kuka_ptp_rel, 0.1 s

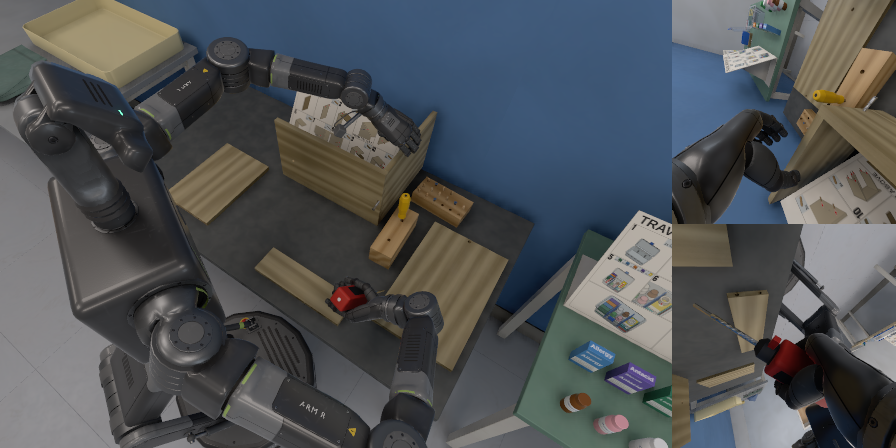R joints 68 56 -92 96 136 -73 130, 345 -132 197, -9 99 -11, -68 -14 -72, 3, tips 15 35 121, 22 58 123, 4 47 121, -12 51 120, -27 88 109. L joints 97 29 -104 69 95 -39 -42, 666 127 291, 46 22 -86, -30 95 8, 56, tips 14 -11 124, 21 -82 126, 4 -82 125, -13 -83 122, -27 -85 109. Torso joints 329. Base. Camera 122 -471 1050, 28 49 -83, 87 -50 0

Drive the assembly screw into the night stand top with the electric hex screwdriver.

R: PTP_REL {A1 0.30, A2 -2.00, A3 -0.42, A4 -0.27, A5 -2.07, A6 1.84, A7 -1.44}
R: GRIP(0.0)
L: PTP_REL {A1 -0.12, A2 -0.23, A3 0.17, A4 -0.56, A5 0.27, A6 -0.09, A7 -0.48}
L: GRIP(56.4)
